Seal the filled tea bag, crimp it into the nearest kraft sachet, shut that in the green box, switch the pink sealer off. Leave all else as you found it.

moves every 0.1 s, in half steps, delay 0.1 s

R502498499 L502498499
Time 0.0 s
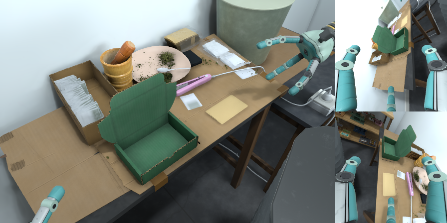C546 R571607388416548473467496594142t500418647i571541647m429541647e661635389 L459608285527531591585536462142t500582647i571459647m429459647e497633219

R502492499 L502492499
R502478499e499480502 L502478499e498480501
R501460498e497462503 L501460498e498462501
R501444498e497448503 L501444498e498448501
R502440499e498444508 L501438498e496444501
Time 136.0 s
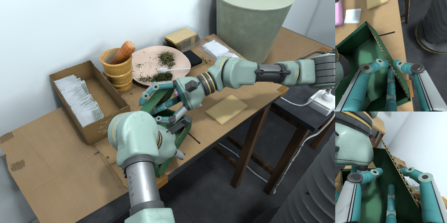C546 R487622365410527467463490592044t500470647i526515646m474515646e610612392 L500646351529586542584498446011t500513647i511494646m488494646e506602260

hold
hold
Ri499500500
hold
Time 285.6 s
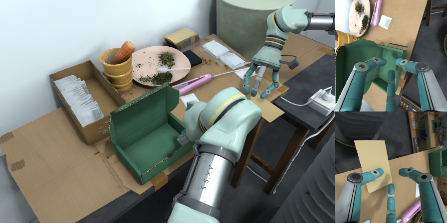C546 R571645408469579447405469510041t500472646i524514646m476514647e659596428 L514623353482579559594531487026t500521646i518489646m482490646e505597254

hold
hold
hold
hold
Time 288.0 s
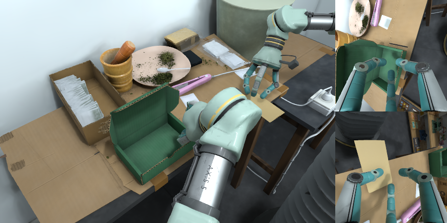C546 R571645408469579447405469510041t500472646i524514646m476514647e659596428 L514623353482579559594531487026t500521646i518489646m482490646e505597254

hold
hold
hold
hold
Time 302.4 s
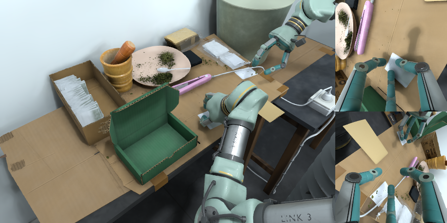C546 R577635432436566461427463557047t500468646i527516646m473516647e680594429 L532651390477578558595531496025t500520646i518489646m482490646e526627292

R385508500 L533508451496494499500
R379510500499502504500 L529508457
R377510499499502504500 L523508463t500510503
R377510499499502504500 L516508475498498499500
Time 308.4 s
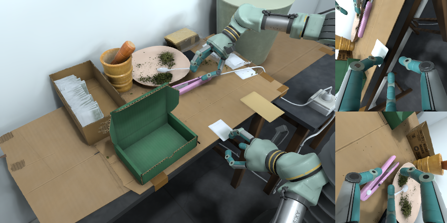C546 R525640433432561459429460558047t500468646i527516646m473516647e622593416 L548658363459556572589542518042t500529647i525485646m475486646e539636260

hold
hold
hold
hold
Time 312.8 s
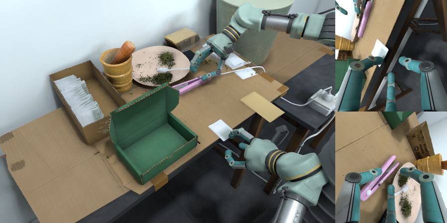C546 R525640433432561459429460558047t500468646i527516646m473516647e622593416 L548658363459556572589542518042t500529647i525485646m475486646e539636260

hold
hold
hold
hold
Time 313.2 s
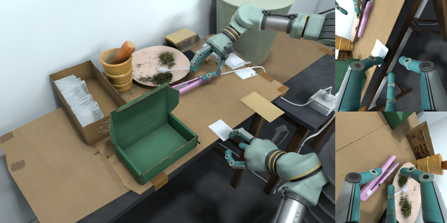C546 R525640433432561459429460558047t500468646i527516646m473516647e622593416 L548658363459556572589542518042t500529647i525485646m475486646e539636260

hold
hold
hold
hold
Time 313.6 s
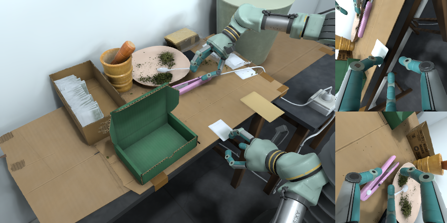C546 R525640433432561459429460558047t500468646i527516646m473516647e622593416 L548658363459556572589542518042t500529647i525485646m475486646e539636260

hold
hold
hold
hold
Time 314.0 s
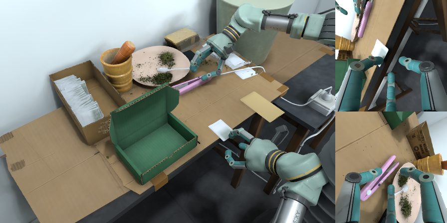C546 R525640433432561459429460558047t500468646i527516646m473516647e622593416 L548658363459556572589542518042t500529647i525485646m475486646e539636260

hold
hold
hold
hold
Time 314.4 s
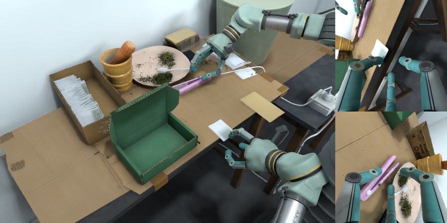C546 R525640433432561459429460558047t500468646i527516646m473516647e622593416 L548658363459556572589542518042t500529647i525485646m475486646e539636260

hold
hold
hold
hold
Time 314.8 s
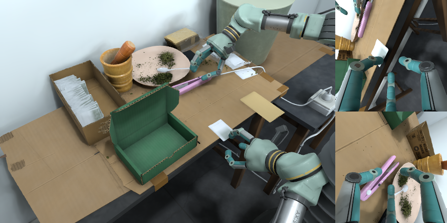C546 R525640433432561459429460558047t500468646i527516646m473516647e622593416 L548658363459556572589542518042t500529647i525485646m475486646e539636260

hold
L498496506500498500500
L497496512t500498500
L492496519500494500500t500499500i499501500m501500500e498504527
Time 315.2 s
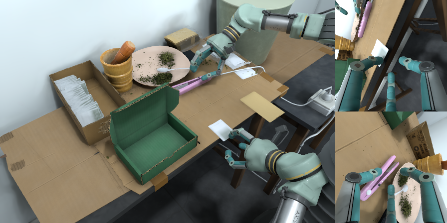C546 R525640433432561459429460558047t500468646i527516646m473516647e622593416 L548658363459556572589542519042t500529647i525485646m475486646e539636260

L491496522500492500500t500499500
L490496526500492500500m501501500
L488496526500492500500t500499500
L491496524500494500500i499500500
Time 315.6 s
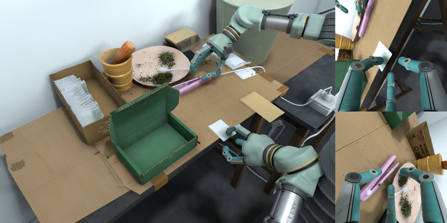C546 R525641433432561459429460558047t500468646i527516646m473516647e622593416 L546658367456556570588542522040t500528647i524486646m476486646e540638265

L492498519500494500500t500497500i497501500m502501500
L497496512t500496499i496502499m504502499
L499494504t500496500i498501500m502501500
Lt500498499i498501499m502501499
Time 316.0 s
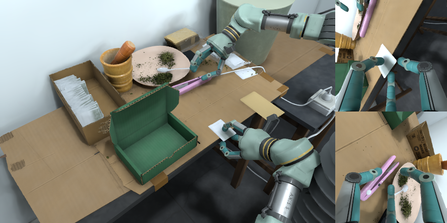C546 R525640433432561459429460558047t500468646i527516646m473516647e622593416 L545658371454556569587542525035t500525647i522487646m478487646e542639269

L501494498t500496498i495503498m505503498
L502492499t500497500i497502500m503502500
L502492499t500497501i498501501m502501501
L502492499i499501502m501501502
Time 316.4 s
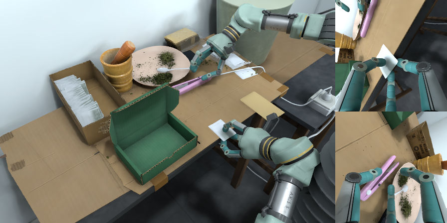C546 R525640433432561459429460558047t500468646i527516646m473516647e622593416 L544657371453556569587542525026t500520645i518489645m482489645e542639269

Lt500496501i497502501m503501501
L501494498t500496500i496502500m504502500
L501494498t500499500i499501500m501501500
Lt500496498i494503497m506503497
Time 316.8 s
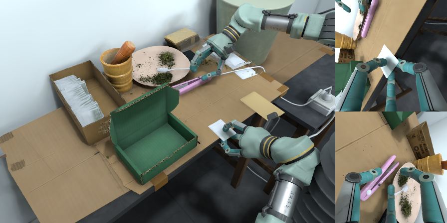C546 R525640433432561459429460558047t500468646i527516646m473516647e622593416 L544656371453556569587542525020t500516647i516491647m484491647e542639270

Lt500494498i493504497m508504497
Lt500495498
hold
Lt500498499i497502499m502502499
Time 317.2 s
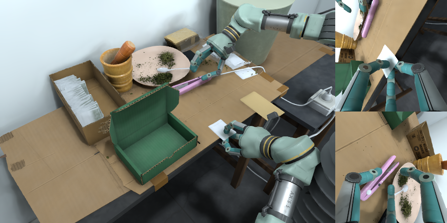C546 R525640433432561459429460558047t500468646i527516646m473516647e622593416 L544656371453556569587542525006t500511645i509494644m491494644e542639270

hold
hold
hold
Lt500499500
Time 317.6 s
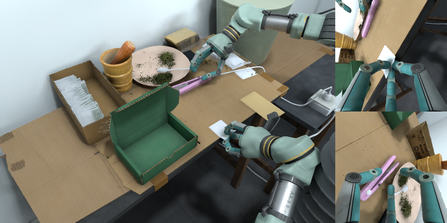C546 R525640433432561459429460558047t500468646i527516646m473516647e622593416 L544656371453556569587542525003t500510644i508495644m492496644e542639270

hold
Lm502500500
Lt500499500
hold
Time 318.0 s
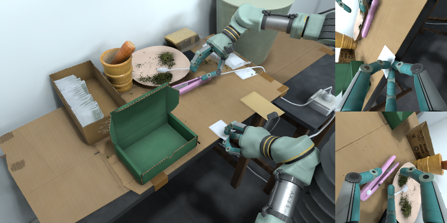C546 R525640433432561459429460558047t500468646i527516646m473516647e622593416 L544656371453556569587542525003t500510644i508495644m492496644e542639270

Lt500498500i498501499m502501499
hold
Li497502499
Lm502501499
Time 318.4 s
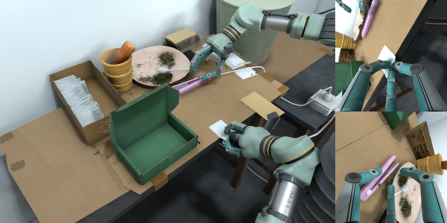C546 R525640433432561459429460558047t500468646i527516646m473516647e622593416 L544656371453556569587542525002t500509645i508495644m492496644e542639270

Lt500498499
hold
hold
hold
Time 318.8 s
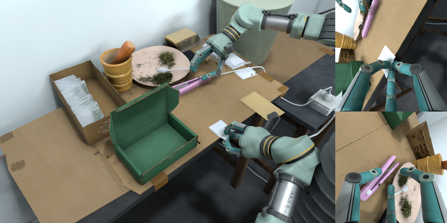C546 R525640433432561459429460558047t500468646i527516646m473516647e622593416 L544656371453556569587542525002t500509645i508495644m492496644e542639270

hold
R503506497 L499488502
R503516497 L496476507
R502530499 L490454514e489496530
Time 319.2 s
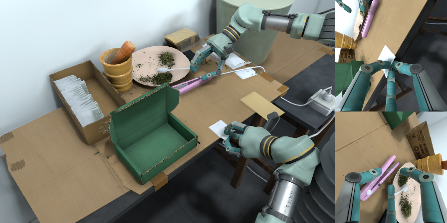C546 R525641433432561459429460558047t500468646i527516646m473516647e622593416 L544655371453556568587542525002t500509645i508495644m492496644e542639270

R502538501 L482436524500500500500m503501499e486494546
R502536501500502500500 L471426542495500496500e481490572
R503528497 L460426557488502492500e480484594
R503514497 L449440575481504488500e475472612
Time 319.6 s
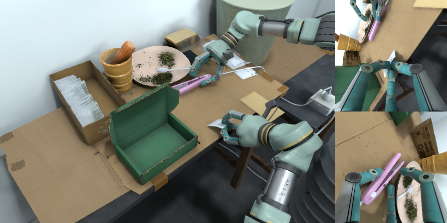C546 R525648433432561459429461559047t500468646i527516646m473516647e617594413 L541646375454557568588541525002t500509645i508495644m493496644e540638277

L442456585475504484500e471460619
L437468592472504483500e468448622
R506496495 L437470594472504481500e466436621
L437472594472504481500
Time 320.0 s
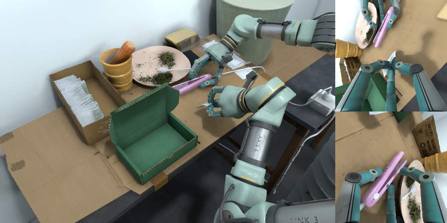C546 R525650433432561460430461559047t500468646i527516646m473516647e615593411 L531638390461570560591537518002t500509645i508495644m493496644e535632297

L437472592472504481500
L444474584473504484500
L452476571477504485500
L464482550484504489500
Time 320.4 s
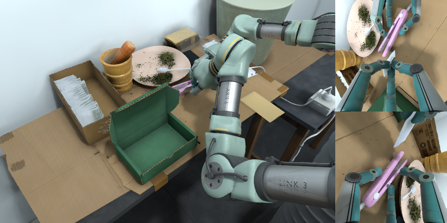C546 R525650434432561460429461559047t500468646i527516646m473516647e615594411 L519634407471583547595528510002t500509645i508495644m493496644e531619318

L478486531490502493500
L490492514
hold
hold
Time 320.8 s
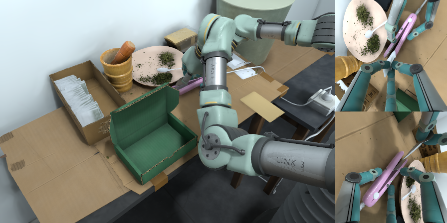C546 R525650434432561460429461559047t500468646i527516646m473516647e615594411 L514632414476589540597523506002t500509645i508495644m493496644e530610327

hold
hold
hold
hold
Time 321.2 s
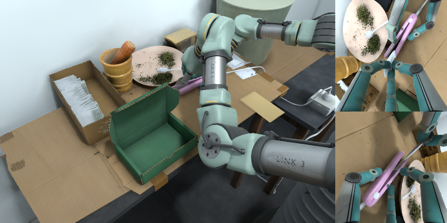C546 R525650434432561460429461559047t500468646i527516646m473516647e615594411 L514632414476588540597524506002t500509645i508495644m493496644e530610327

L501498496
hold
hold
hold
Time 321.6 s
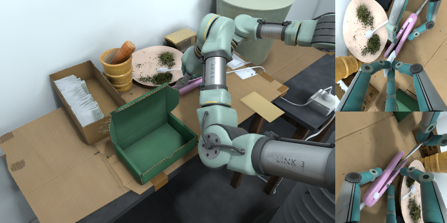C546 R525650434432561460429461559047t500468646i527516646m473516647e615594411 L514632414476588540597524506002t500509645i508495644m493496644e530610327

hold
hold
hold
hold
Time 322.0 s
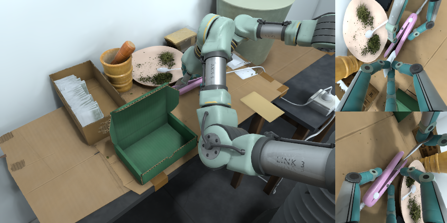C546 R525650434432561460429461559047t500468646i527516646m473516647e615594411 L514632414476588540597524506002t500509645i508495644m493496644e530610327

hold
hold
hold
hold
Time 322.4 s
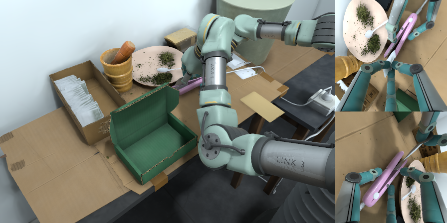C546 R525650434432561460429461559047t500468646i527516646m473516647e615594411 L514632414476588540597524506002t500509645i508495644m493496644e530610327

hold
hold
hold
hold
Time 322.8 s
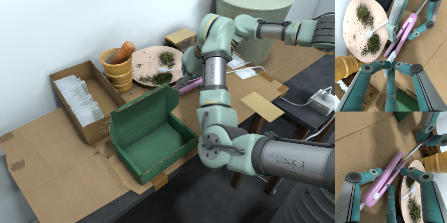C546 R525650434432561460429461559047t500468646i527516646m473516647e615594411 L514632414476588540597524506002t500509645i508495644m493496644e530610327

hold
hold
hold
hold
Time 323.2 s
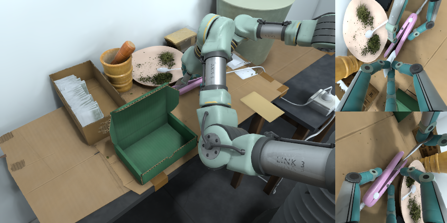C546 R525650434432561460429461559047t500468646i527516646m473516647e615594411 L514632414476588540597524506002t500509645i508495644m493496644e530610327

hold
hold
hold
hold
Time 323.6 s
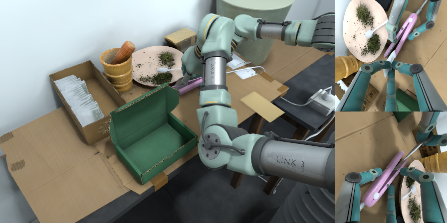C546 R525650434432561460429461559047t500468646i527516646m473516647e615594411 L514632414476588540597524506002t500509645i508495644m493496644e530610327

hold
hold
hold
hold
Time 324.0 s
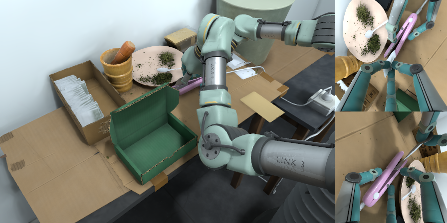C546 R525650434432561460429461559047t500468646i527516646m473516647e615594411 L514632414476588540597524506002t500509645i508495644m493496644e530610327

hold
hold
hold
hold
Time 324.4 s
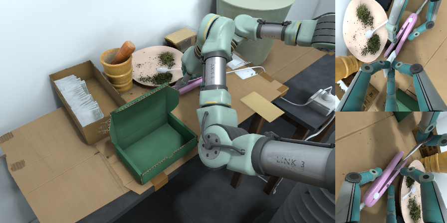C546 R525650434432561460429461559047t500468646i527516646m473516647e615594411 L514632414476588540597524506002t500509645i508495644m493496644e530610327

hold
hold
hold
hold
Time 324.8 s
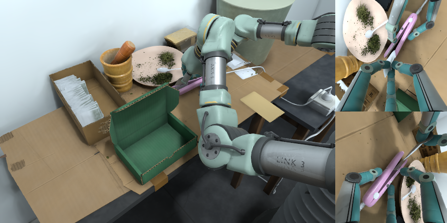C546 R525650434432561460429461559047t500468646i527516646m473516647e615594411 L514632414476588540597524506002t500509645i508495644m493496644e530610327

hold
hold
hold
hold
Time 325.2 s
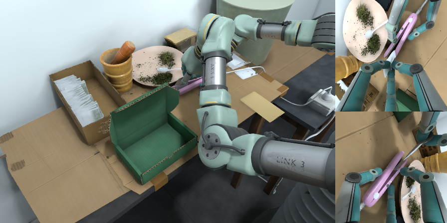C546 R525650434432561460429461559047t500468646i527516646m473516647e615594411 L514632414476588540597524506002t500509645i508495644m493496644e530610327

hold
hold
hold
hold
